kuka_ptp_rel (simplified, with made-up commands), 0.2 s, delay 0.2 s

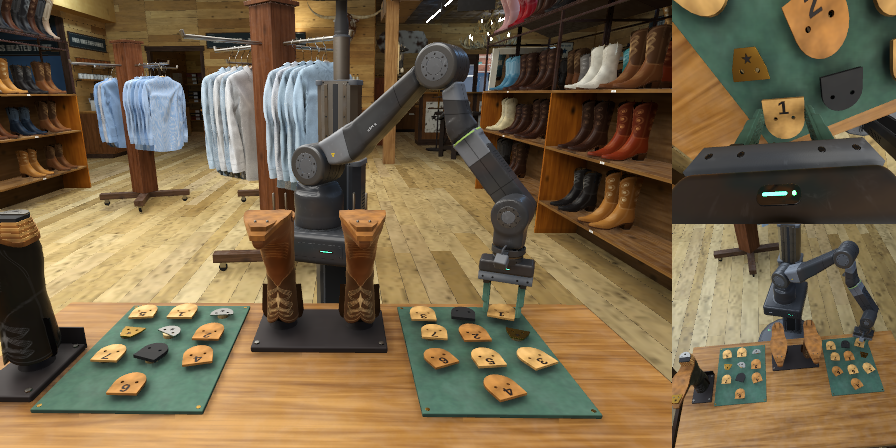R joints -74 61 77 0 41 81, 279 515 737, 0 0 -100, -12 -99 0, 57. Torso joints 436. Base. Camera 1266 435 1209, -92 -29 -28, -30 95 -1

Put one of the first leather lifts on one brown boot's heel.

PTP_REL {A1 1.61, A2 -5.63, A3 3.39, A4 -0.02, A5 2.15, A6 -3.62}
GRIP(47.0)
